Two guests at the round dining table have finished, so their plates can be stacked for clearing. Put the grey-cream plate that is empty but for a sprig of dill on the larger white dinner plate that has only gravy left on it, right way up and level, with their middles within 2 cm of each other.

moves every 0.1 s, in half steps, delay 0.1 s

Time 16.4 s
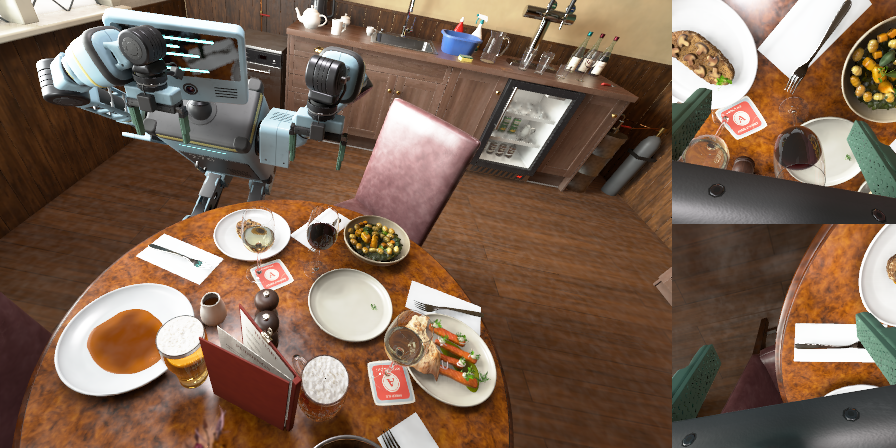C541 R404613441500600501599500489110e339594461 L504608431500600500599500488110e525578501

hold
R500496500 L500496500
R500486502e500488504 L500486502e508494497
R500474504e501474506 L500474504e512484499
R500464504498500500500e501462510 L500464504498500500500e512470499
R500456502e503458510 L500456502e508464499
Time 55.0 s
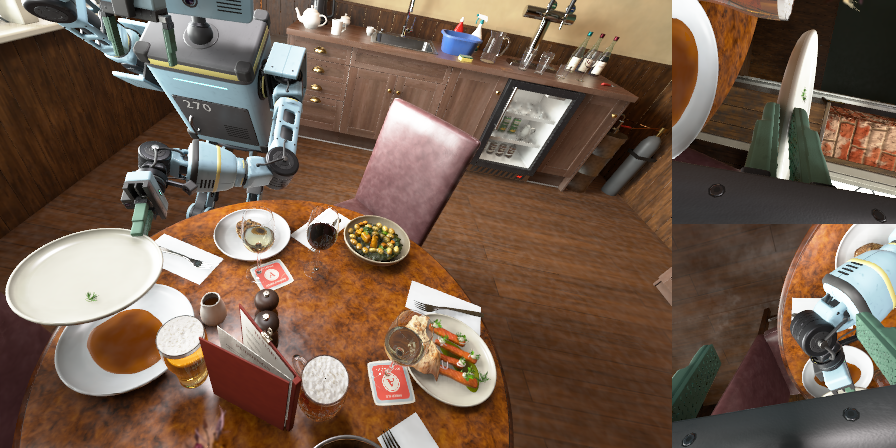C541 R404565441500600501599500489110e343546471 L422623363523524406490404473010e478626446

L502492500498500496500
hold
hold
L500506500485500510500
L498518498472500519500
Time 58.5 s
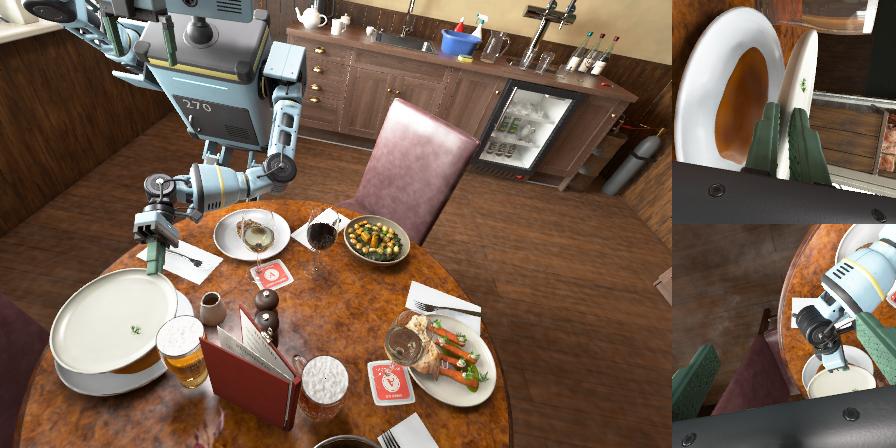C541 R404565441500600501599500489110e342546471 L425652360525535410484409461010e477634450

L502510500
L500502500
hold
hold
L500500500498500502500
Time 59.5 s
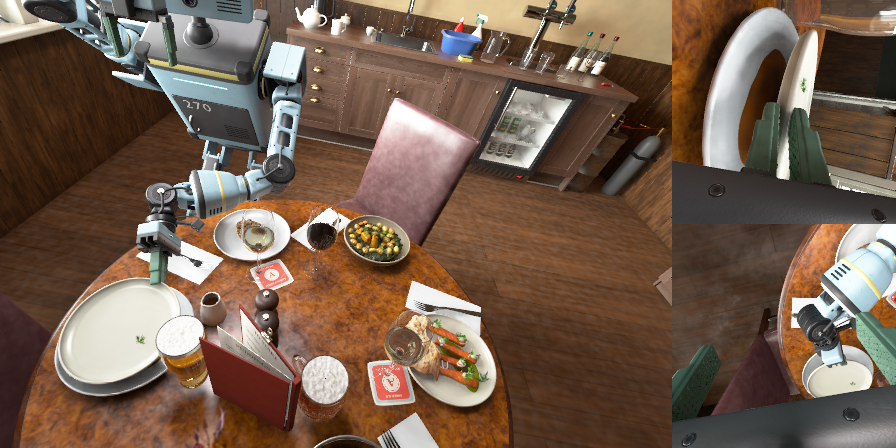C541 R404565441500600501599500489110e343546471 L426659359525537411484411458010e476636451

L500512500504500498500
L498510500506500497500
L500510500508500495500
L500514500515500492510
L500510498519500492509
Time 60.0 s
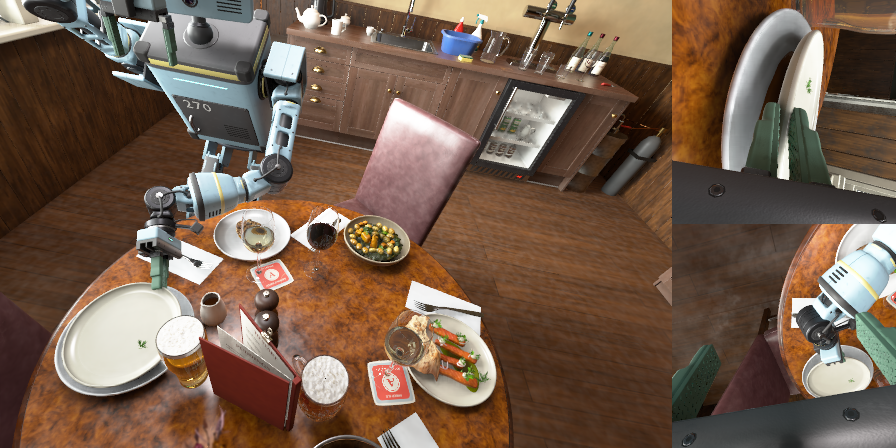C541 R404565441500600501599500489110e343546471 L426662359527544414481415450012e474635451

L500508498519500492500
L500510498521500492500
L500510498521500492500
L498510500519500492500
L500510500517500492500
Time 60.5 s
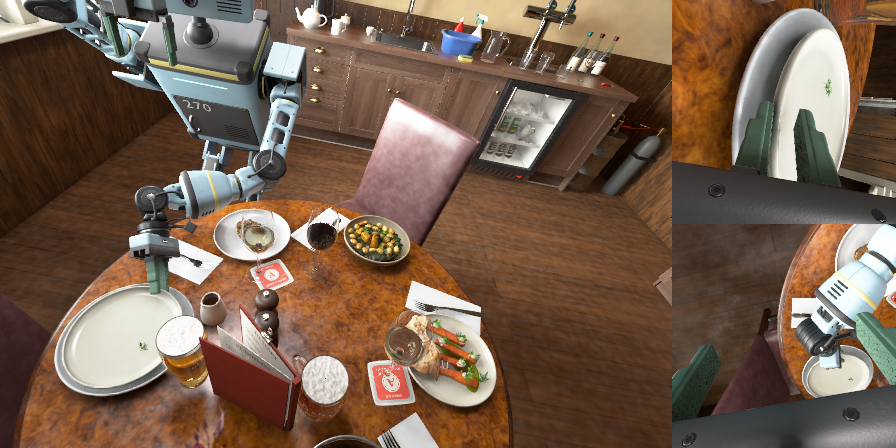C541 R404565441500600501599500489110e343546471 L425665359531558425475428435018e469631449

L500504500510500495500
hold
hold
L500496504
L503494508
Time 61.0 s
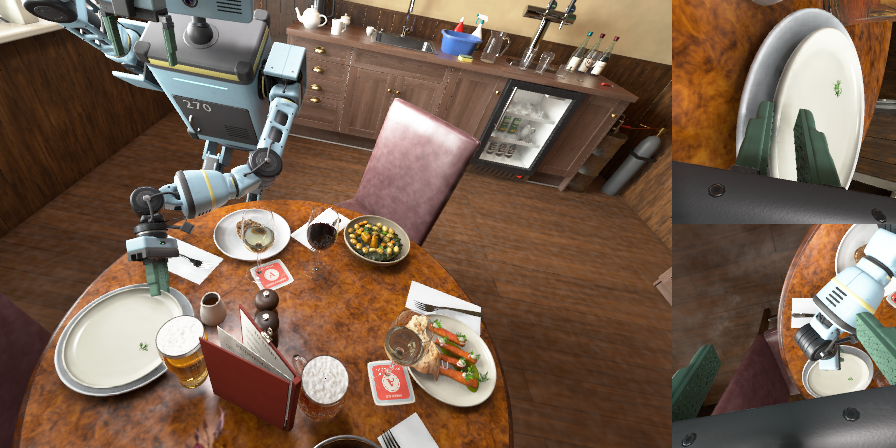C541 R404565441500600501599500489110e343546471 L425666359532561427473432432018e467630449

L505492512
L507488513
L508480517
L508472519
L508456519
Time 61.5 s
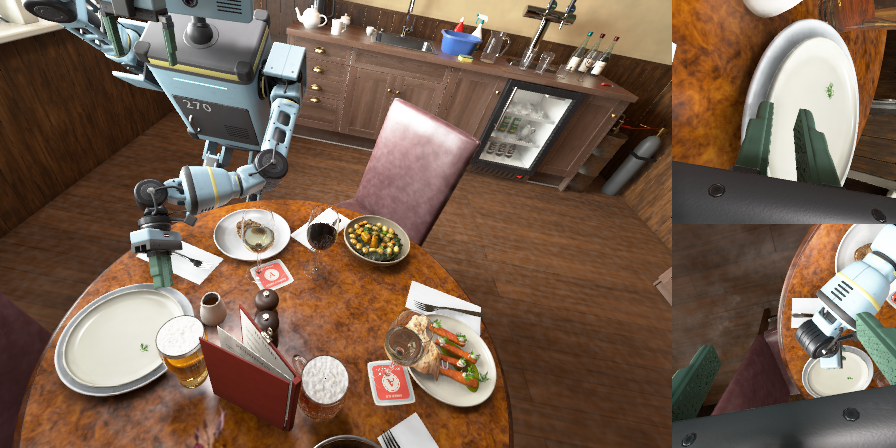C541 R404565441500600501599500489110e343546471 L427661363532560427473432432018e472631449

L508438517500500500512
L505422512
L503414508500500500522e508460483
L502408504
L502410502500498498515
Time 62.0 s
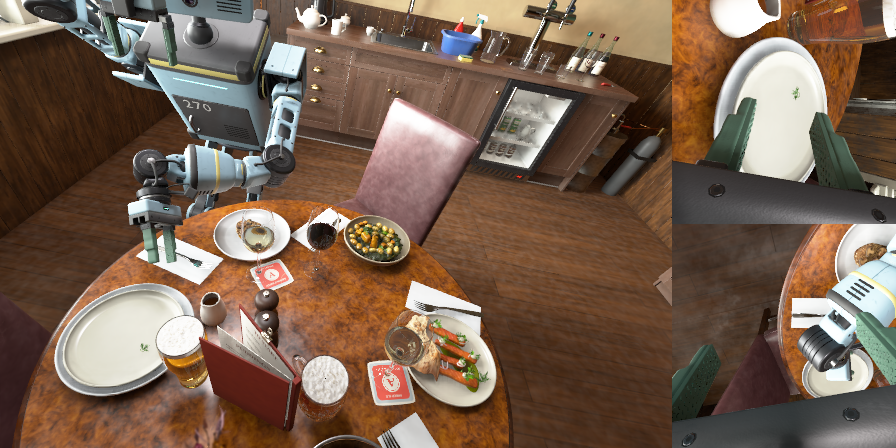C541 R404565441500600501599500489110e343546471 L428640366531560427473432432050e476623445

L500422502
L500440500500500500500
L502466500
hold
L500500500
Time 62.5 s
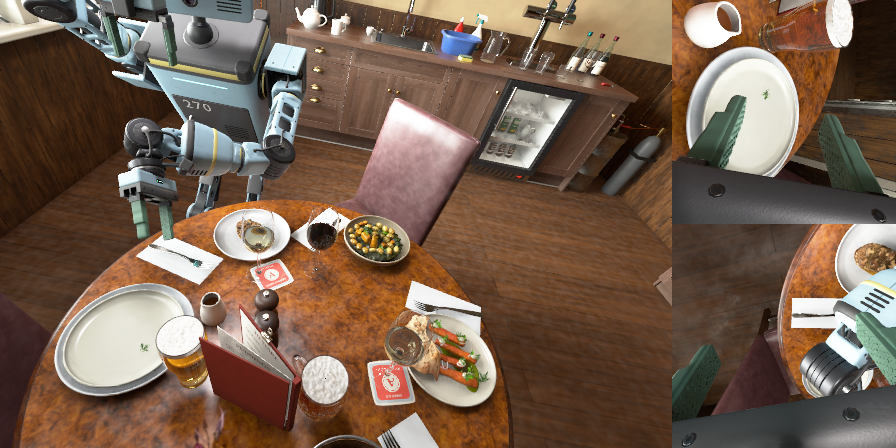C541 R404565441500600501599500489110e343546471 L429627367532560427473432432059e475617443

hold
hold
hold
L500502500
hold
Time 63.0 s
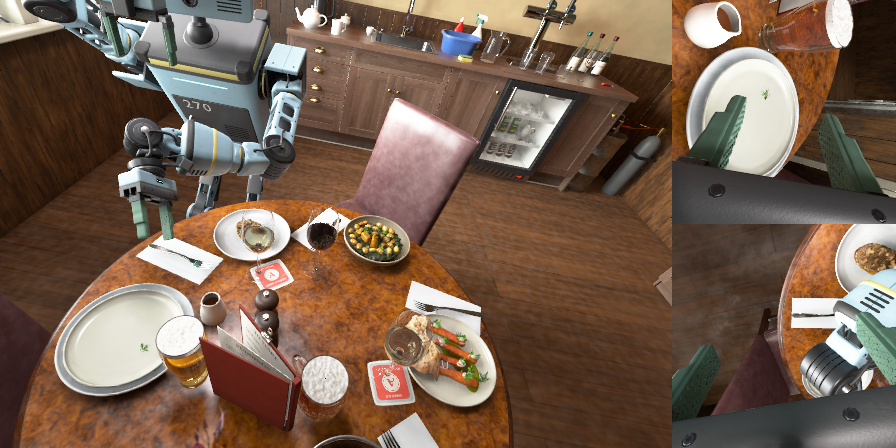C541 R404565441500600501599500489110e343546471 L429627367532560427473432432059e475617443

L500502500
hold
hold
hold
hold
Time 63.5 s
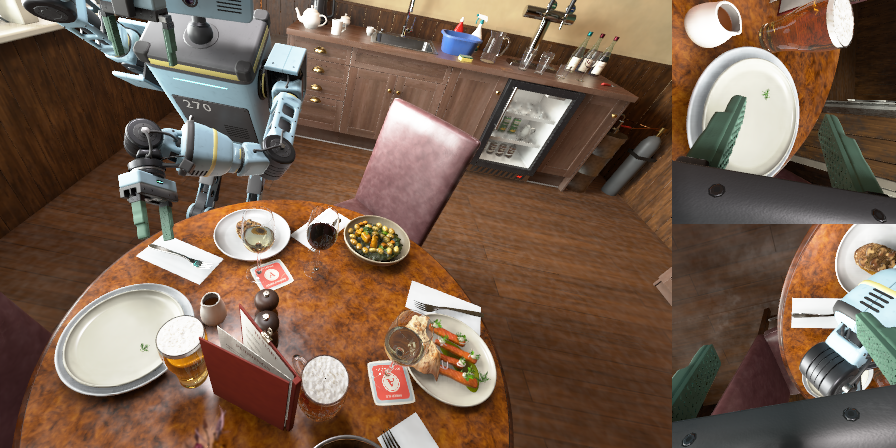C541 R404565441500600501599500489110e343546471 L428627367532560427473432432059e475617443

hold
hold
hold
hold
hold
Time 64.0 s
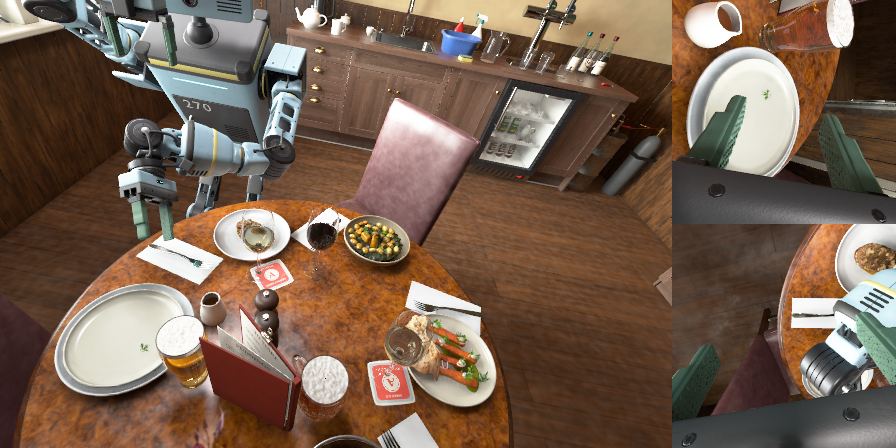C541 R404565441500600501599500489110e343546471 L429627367532560427473432432059e475617443

hold
hold
hold
hold
hold
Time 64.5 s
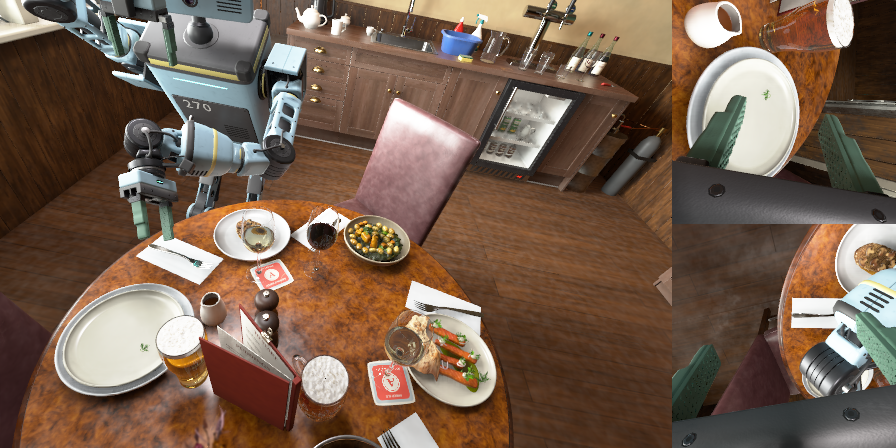C541 R404565441500600501599500489110e343546471 L429627367532560427473432432059e475617443

hold
hold
hold
hold
hold
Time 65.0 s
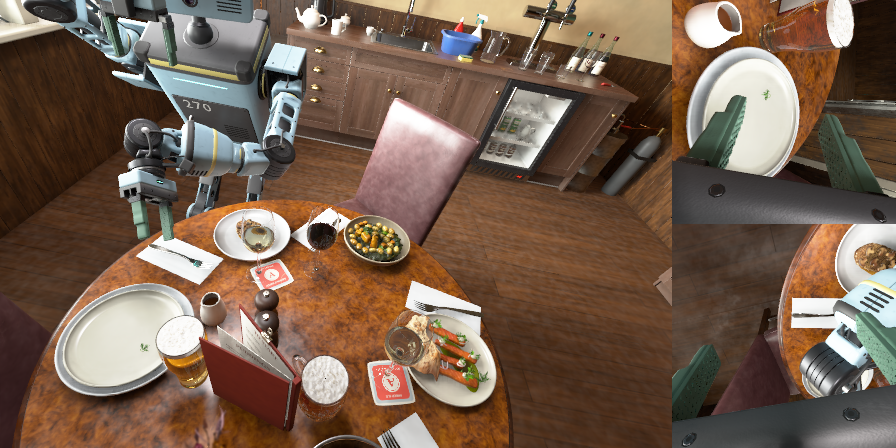C541 R404565441500600501599500489110e343546471 L429627367532560427473432432059e475617443

done
